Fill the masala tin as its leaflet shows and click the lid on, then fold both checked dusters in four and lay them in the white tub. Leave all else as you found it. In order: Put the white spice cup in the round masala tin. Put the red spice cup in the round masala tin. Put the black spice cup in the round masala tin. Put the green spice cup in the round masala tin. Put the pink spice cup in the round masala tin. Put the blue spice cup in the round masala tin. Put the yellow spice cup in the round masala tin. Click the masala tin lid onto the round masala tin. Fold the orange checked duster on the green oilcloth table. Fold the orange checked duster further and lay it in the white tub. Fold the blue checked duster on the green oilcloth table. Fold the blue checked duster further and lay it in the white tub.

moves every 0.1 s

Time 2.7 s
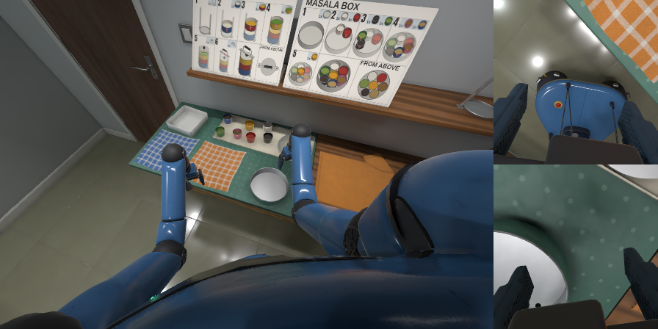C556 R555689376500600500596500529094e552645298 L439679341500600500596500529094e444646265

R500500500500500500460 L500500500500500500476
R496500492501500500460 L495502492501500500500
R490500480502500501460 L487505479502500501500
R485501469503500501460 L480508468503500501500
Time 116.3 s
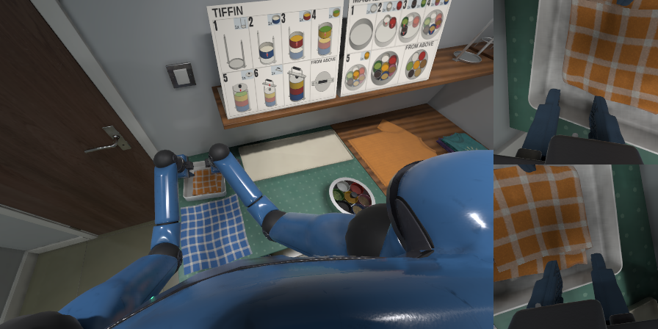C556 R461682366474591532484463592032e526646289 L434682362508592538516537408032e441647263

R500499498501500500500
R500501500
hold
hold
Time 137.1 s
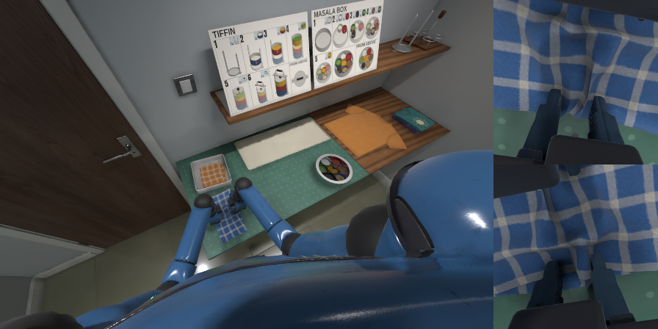C556 R485727331478597490457500590026e542653272 L463727318507600503543500410024e448653239

R501503501500500500490 L501501501500500500490
R501503501500500500490 L501501501500500500490
R502503501500500500490 L501501502500500500490
R502503501500500500492 L501501501500500500493
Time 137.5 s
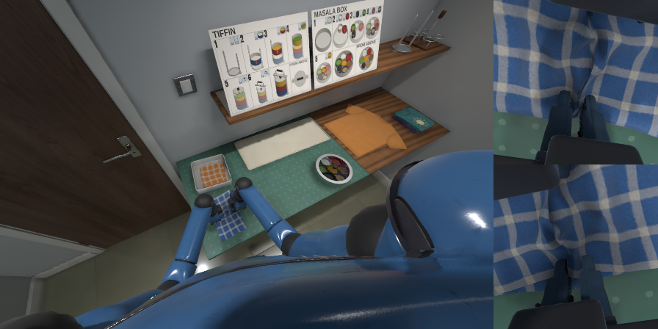C556 R485727331478597490457500590009e542653272 L463727319507600503543500410009e448653239

R502503501500500500493 L501501501500500500494
R503503501 L501502501
L502502501
R503503501
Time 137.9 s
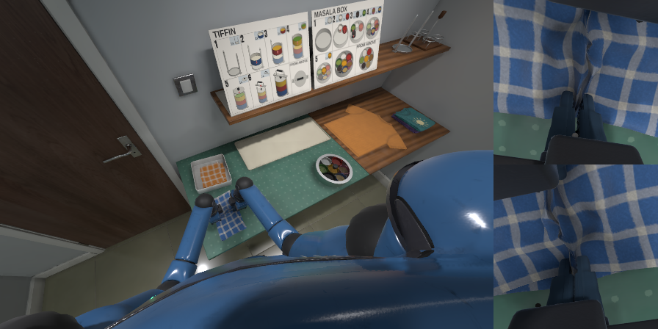C556 R486727331477597490457499590006e542653272 L464727319507600503543500410008e449653240

R504502501 L502500502
R503496501 L502494502
R503490500 L501489501
R501491500 L500491500
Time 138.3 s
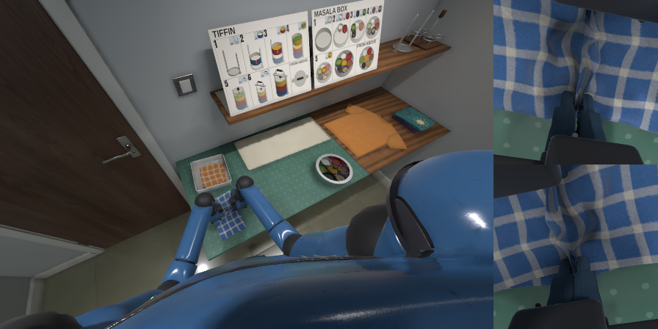C556 R486724331478597490457500590005e543653271 L464724319507600503543500410007e448653238

R500496500 L500496499
hold
hold
R501500500
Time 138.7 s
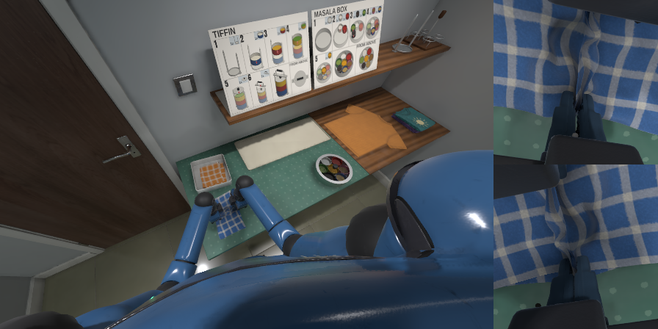C556 R486724331478597490457500590005e543653271 L465724319507600503543500410007e449653239

hold
R501492500500500499500 L499492500500500499500
R501478499501500498500 L498478501501500498500
R502466498501500497500 L498466501502501497500
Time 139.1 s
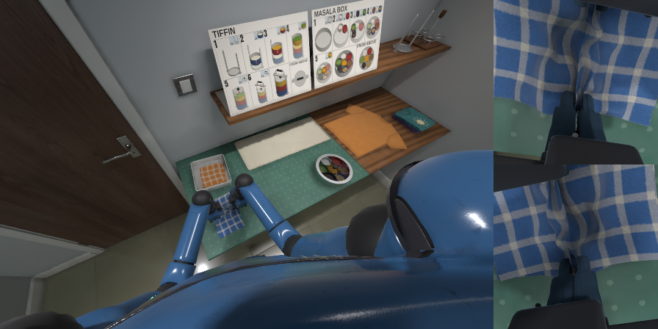C556 R486719331479597490457500590005e543653270 L464719319509600504543500410007e448653237

R503461498501501497500 L498461500502501496500
R502460499 L498459501501500497500
R502459500500500499500 L499459501
R503460501501500499500 L501460502501500500500
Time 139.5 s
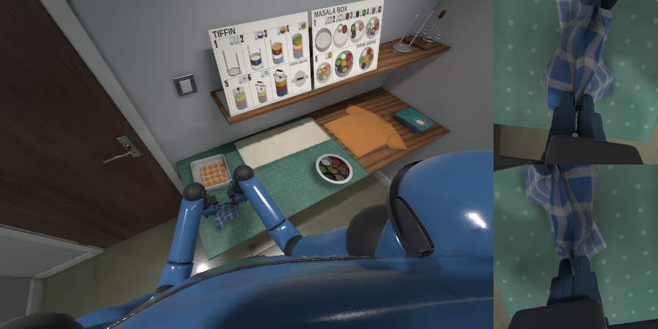C556 R487701330481598492458499591005e543653270 L464701319513599506542500409007e448653237

R504462502503500500500 L502462502503501501500
R505466502507501502500 L503466502506501504500
R506471501511502504500 L504471503511502506500
R507474501514503506500 L504474504514503506500
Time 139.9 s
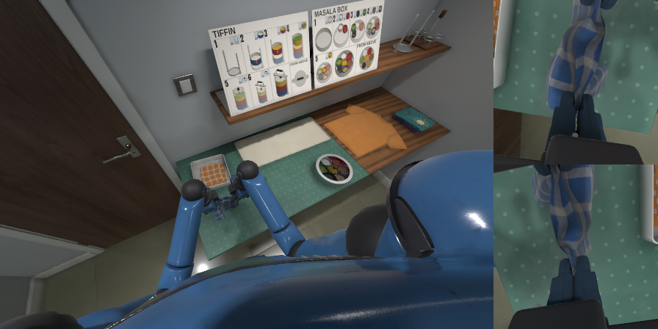C556 R489685331476597505460485591005e545653267 L466685321508598519539515409007e448653235

R508474501516503506500 L505474504516503507500
R508474502516503506500 L506474504516503507500
R508475503516503506500 L506475505515503507500
R508478503514503505500 L505478506514503506500
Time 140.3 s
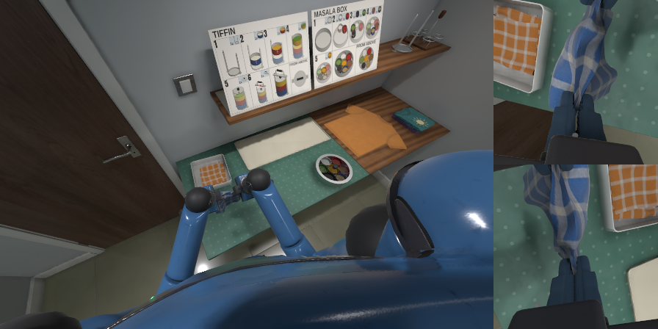C556 R492675332468591526466464587005e552654257 L468675323501592539533536413007e447654230

R506483502511503504500 L504482504511502505500
R504489502508502503500 L502488503508501503500
R502495501 L501495502
hold
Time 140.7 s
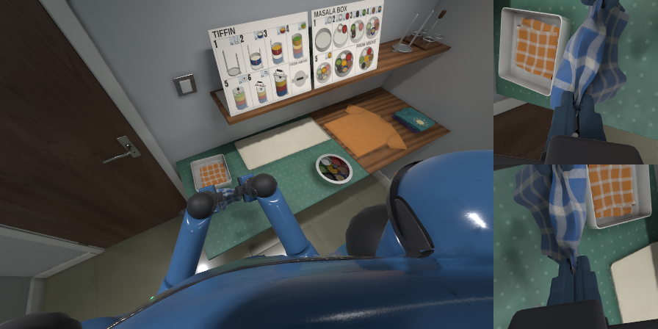C556 R494669332465586537471452583005e556653252 L469670324498587550530548417007e446654227

L499500500
hold
hold
L500500500500500501500
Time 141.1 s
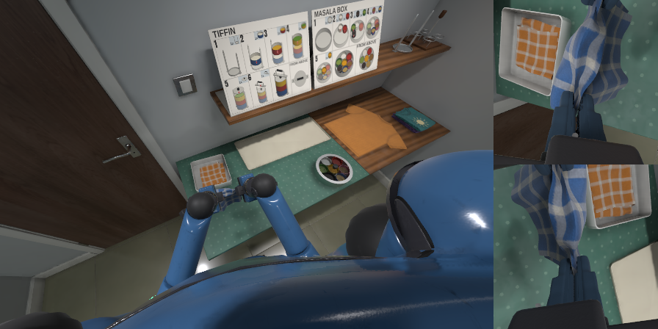C556 R494669332465586537471452583005e556653252 L469670324498587550530548417007e446654227

B501501500
B507504500
B516510500
B524515500
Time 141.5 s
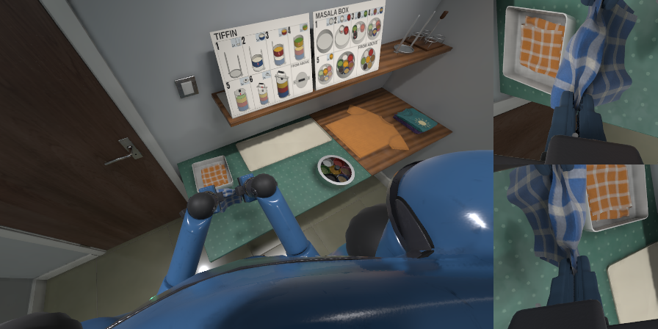C556 R493669333465586538471452583005e555653252 L468669324498587550529548417007e446654228

B529518501
B531519501
B528518500
B521513500
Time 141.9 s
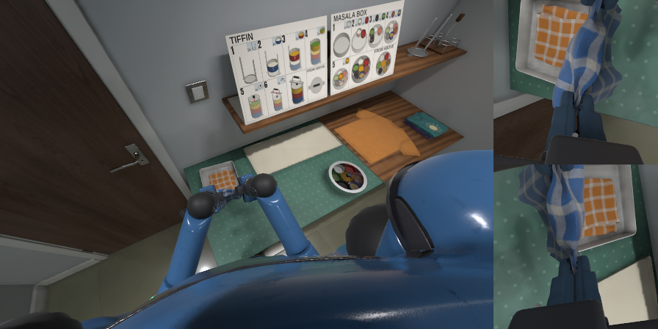C557 R494670332465586537470453583005e559653249 L470670323498587549529548417007e449654225

B511507501
hold
hold
hold
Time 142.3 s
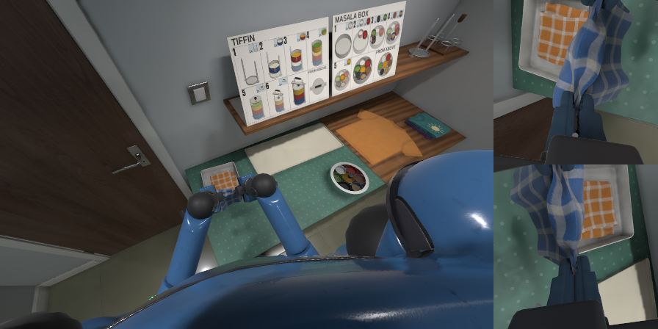C556 R493669333465586537471452583005e555653252 L469669324498587550529548417007e446654228

hold
hold
L498501502
R500500500
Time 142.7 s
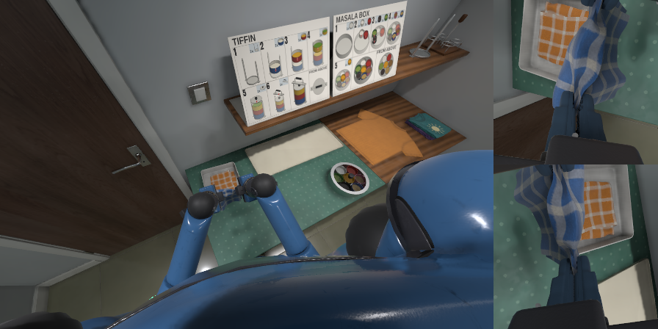C556 R494670332465586537470452583005e557653251 L470670324498587549529548417007e447654227

hold
R502501498 L501501498
R501508499e500509500 L500508499e500509499
R500517501e499518501 L499517500e500518500
